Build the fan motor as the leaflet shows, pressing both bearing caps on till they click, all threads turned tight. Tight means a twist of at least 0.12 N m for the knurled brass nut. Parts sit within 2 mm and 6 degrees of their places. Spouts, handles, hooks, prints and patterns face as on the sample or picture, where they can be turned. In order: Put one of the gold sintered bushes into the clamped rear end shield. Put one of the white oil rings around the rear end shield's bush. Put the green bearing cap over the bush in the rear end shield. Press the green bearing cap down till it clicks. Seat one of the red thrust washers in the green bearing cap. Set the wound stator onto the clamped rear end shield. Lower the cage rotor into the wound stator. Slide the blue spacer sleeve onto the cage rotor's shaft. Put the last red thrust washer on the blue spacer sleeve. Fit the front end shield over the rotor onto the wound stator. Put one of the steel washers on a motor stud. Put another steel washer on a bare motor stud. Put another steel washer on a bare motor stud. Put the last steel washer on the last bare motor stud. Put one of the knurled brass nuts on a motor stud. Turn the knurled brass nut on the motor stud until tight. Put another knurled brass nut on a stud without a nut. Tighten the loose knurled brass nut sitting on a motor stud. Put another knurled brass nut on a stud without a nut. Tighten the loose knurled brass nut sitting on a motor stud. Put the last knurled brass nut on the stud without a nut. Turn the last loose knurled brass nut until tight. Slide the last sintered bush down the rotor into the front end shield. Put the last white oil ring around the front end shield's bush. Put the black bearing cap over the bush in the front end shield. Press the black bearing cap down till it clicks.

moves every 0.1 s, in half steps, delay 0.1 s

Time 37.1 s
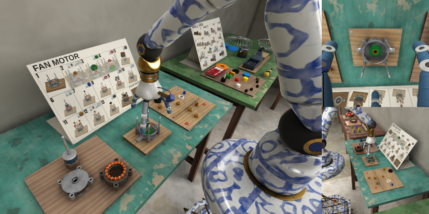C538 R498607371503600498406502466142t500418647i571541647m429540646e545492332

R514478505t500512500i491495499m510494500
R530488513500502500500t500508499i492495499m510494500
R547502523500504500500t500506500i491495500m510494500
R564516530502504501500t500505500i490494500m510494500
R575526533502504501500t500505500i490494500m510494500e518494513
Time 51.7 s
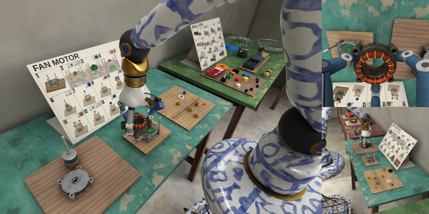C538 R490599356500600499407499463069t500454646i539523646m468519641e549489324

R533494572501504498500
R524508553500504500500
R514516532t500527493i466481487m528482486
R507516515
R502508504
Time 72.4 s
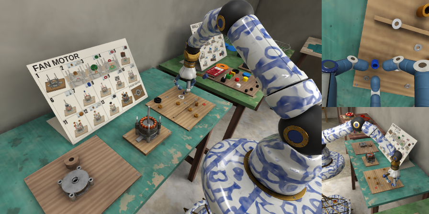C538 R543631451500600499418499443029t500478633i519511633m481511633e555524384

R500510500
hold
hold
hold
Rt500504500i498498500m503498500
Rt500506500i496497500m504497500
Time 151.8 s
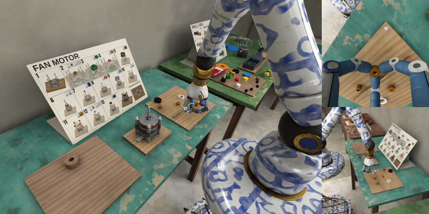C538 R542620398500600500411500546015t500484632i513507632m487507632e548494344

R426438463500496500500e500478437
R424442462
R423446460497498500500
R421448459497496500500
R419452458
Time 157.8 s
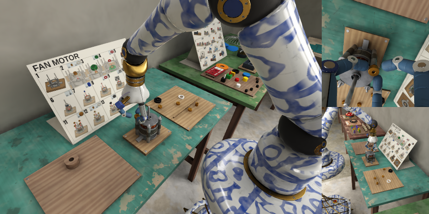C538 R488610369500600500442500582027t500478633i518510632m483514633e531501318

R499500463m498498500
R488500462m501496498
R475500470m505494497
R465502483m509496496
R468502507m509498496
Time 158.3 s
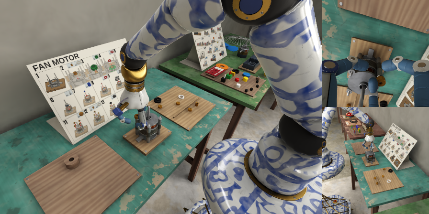C538 R485610361500600500443500582029t500478633i518510632m476506632e531501313

R477502526m508502498
R496502537m504503500
R512500538m501505502
R526502533m499506503
R534500524m493506505
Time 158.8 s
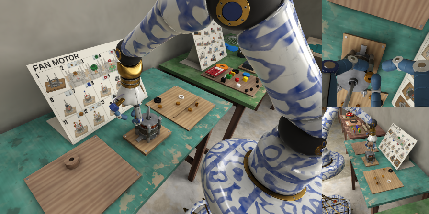C538 R483610367500600500442500582022t500478633i518510632m490509628e529503317

R529500496m492504505
R518500474m491499504
R501500464m496499501
R488502462e498502474
R474502467m503494499
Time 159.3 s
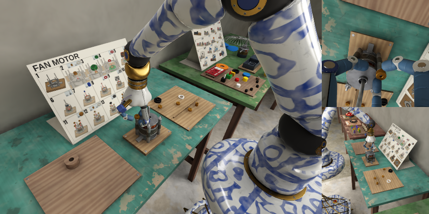C538 R488610364500600500443500582033t500478633i518510632m473515635e533500315

R465504480m508494498
R468504507m509497498
R479504527m508502499
R495504538m505505500
R511502540m500505502
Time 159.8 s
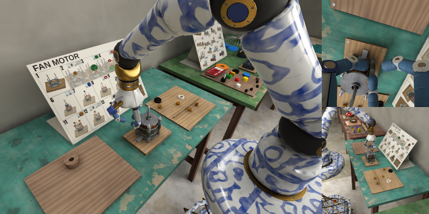C538 R482610365501600500442500582023t500478633i518510632m486506629e529503316

R526502533m498506503
R534500521m492505505
R529500496m491504505
R520502475m489502505
R502500462m493501503
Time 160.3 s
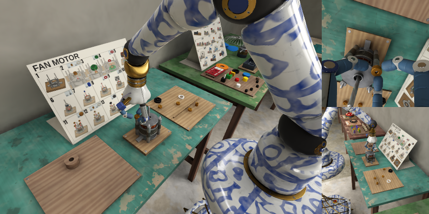C538 R488610367500600500442500582029t500478633i518510632m482517633e532500317

R488502462m495495502
R475504470m500491500
R468506480m507489498e482518487
R470506498m515489496
R475506514m520489494
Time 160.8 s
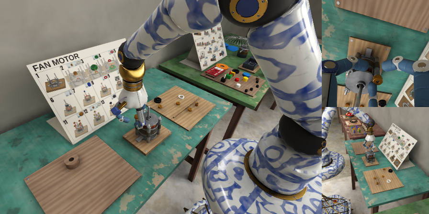C538 R484610363501600501443500582041t500478633i518510632m460512637e530502314

R488506528m526492493
R500506532m528496492
R514504525m527501492
R521502515m523505492
R518498495m518507493
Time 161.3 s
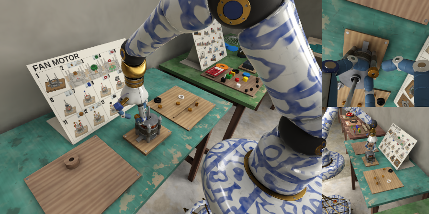C538 R487611369501600500443501582027t500478633i518510632m479500632e530503318

R510498475m513506494
R495498462m511505495
R480498459m511504494
R469500471m509505496
R469502488m497503503
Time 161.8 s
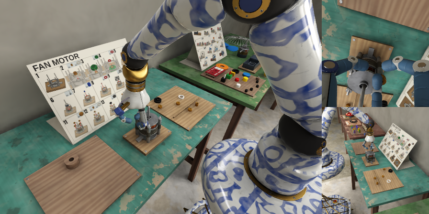C538 R485611361500600500442500582021t500478633i518510632m493511626e532501314

R477500508m489500506
R482498522m488499506
R490500518
Rm494501503
R502500501m494502503
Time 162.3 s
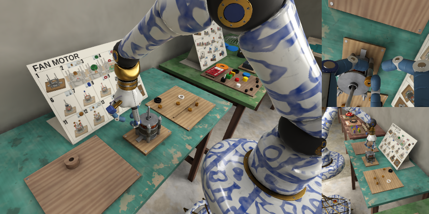C538 R481611364500600500442500582025t500478633i518510632m484509631e529503316

Rm494502503
R504502505m494502503
R510502517m493502503
R518502530e496502512
R530502531m491502504
R535502520
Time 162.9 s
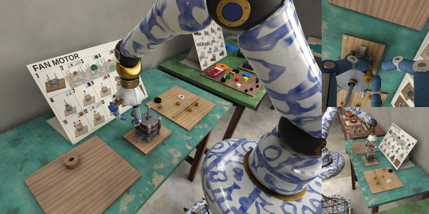C538 R483610367500600500442500582025t500478633i518510632m485511630e529503317

R529502493
R514500473m502499499
R499500463m504499498
R488498465m504499498
R475500473m506498498
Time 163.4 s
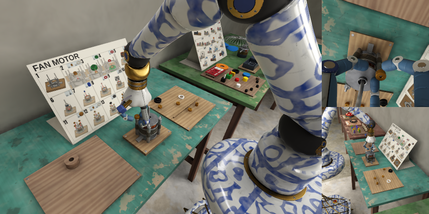C538 R488611365500600500442500582031t500478633i518510632m476513634e532500316

R467500481m510496497
R468494500m516495495
R479486517m521496493
R493486527m526499492
R507488532m527502491
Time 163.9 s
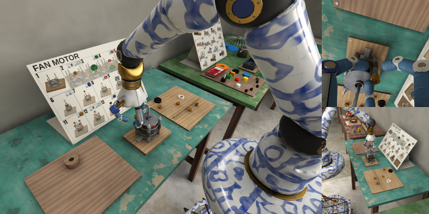C538 R484609364501600500443501582036t500478633i518510632m466503636e531501316

R514496532m526506490
R517506524500496500500m514507494
R514514512500484500500m496504503
R504514505500468500500m491503505e497504508
R499508502500438500500m492502505e502500511
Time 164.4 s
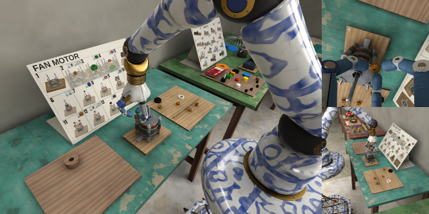C538 R487610370500600499436501577023t500478633i518510632m488510629e531501320

R498504499500414500500m495501502
R500504500502428501500
R500506500502456501500
R500504500500478500500
hold
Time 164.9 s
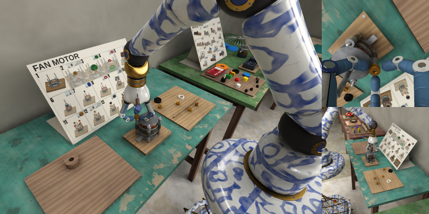C538 R487612370500600500405500532027t500478633i518510632m481511633e533500324

hold
hold
Rt500506500i496498500m504498500
R501500498
Rt500505500m504497500
R500500500500502500500t500499499i496498500m504497500
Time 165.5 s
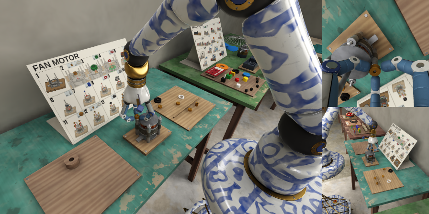C538 R487612370500600500405500530021t500482633i516509632m483510633e533500324

Ri496498500m504497500
R500500500500502500500t500499500i498499501m502499500
R500500500500510500500t500506497i494497496m506497495
R500500500500524500500t500511494i488493490m513493490
R500500500500538500500t500514491i483490485m517490485
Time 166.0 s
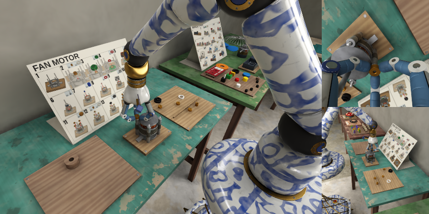C538 R487612370500600500406500534016t500482632i513507633m486507633e533500323

R500498500500548500500i484491487
R500498500500554500500i484492487m515490487
R500498500500554500500t500510493i485494489m513491489
R500498500500554500500t500511493i483495488m513489488e488510479
R500498500500556500500t500512493
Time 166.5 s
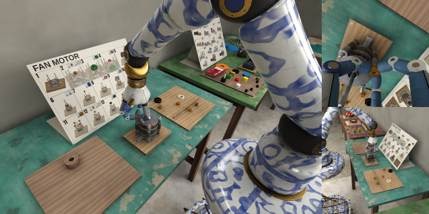C538 R487612370500600500433500574013t500484631i514505631m490509631e530502319

R500498500500554500500
R500498500500554500500t500512492i482495487
R500498500500556500500
R500498500500554500500
R500498500500554500500m512487488
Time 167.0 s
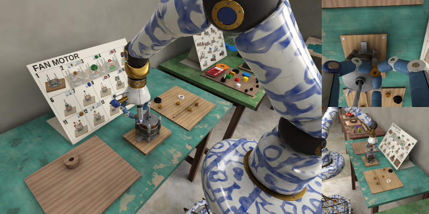C538 R488612370500600500474500596013t500485631i514505631m490509631e528504316

R500498500500552500500i481497487m511485487
R500498500501532498500
R500498500500512500500
Ri480500488m510483488
hold
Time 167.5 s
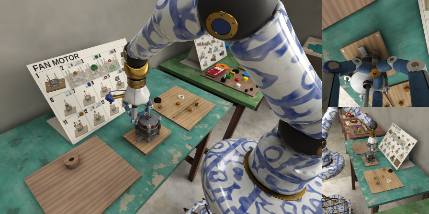C538 R487612370500600500508500600013t500485631i514503631m491511631e526506314

R500500500
Ri480501488m509482488
hold
Rm509481488
hold
Rt500508495i488497492m508488492
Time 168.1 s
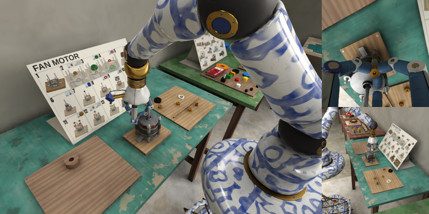C538 R487612370500600500508500600013t500485631i512506631m490510631e527506314

Rt500502499i496500499m502497499
Rt500499500i500501500m500501500
Rt500499500i500502500m499500500
Rt500498500i500502500m498500500
Rt500497500i501502500m498500500
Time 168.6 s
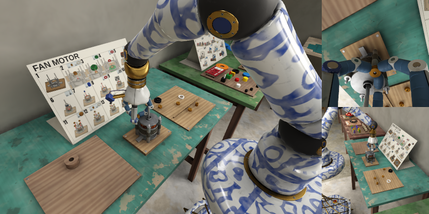C538 R487612370500600500508500600017t500483632i515505632m490513632e527506314

Rt500493500i505506500m492501500
Ri507507500m490502500
Rt500496501i505505501m491500501
Rm496499501
hold
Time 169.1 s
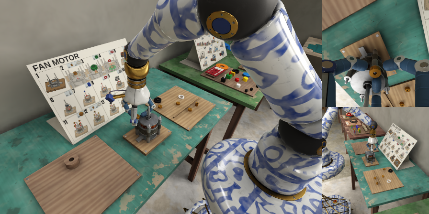C538 R487612370500600500508500600033t500476632i521512632m479513632e527506314

hold
R500494500
R500480500
R502466501500498500500
R505450506500496500500
R510440517500492500500
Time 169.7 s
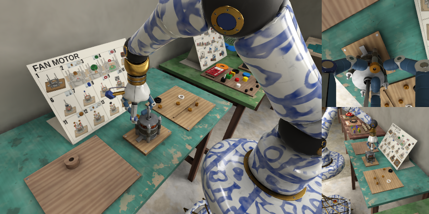C538 R487608370500600500508500600032t500476633i521512633m479513632e528504314

R517448534500486500500
R524464549498478499500
R531482563498472499500
R535500571501468498500
R539516574501466498500e493512549
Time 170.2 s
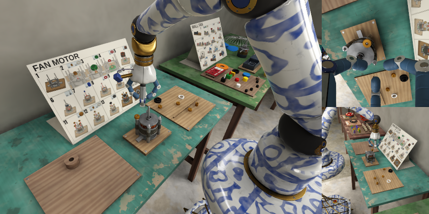C538 R494597383500600499488501599032t500476633i521512633m479513632e533499323

R539528574500466500500e489518554
R538540575500466500500
R536548574502466501500
R535556571502468501500
R535562566500470500500
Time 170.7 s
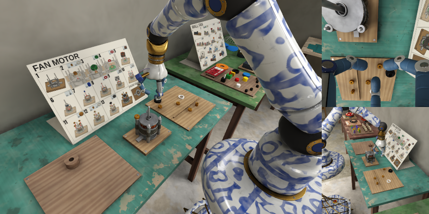C538 R504607403500600499457501590032t500476633i521512633m479513632e531506340

R529564557500474500500
R522562545502480501500
R515556528502488501500
R509546516502492501500
R503534510
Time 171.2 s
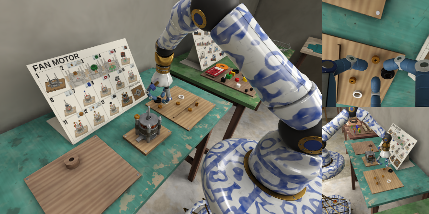C538 R510624415500600499441501581032t500476633i521512633m479513632e529515353

R502522504
R502510501
hold
hold
R497516500e490512500
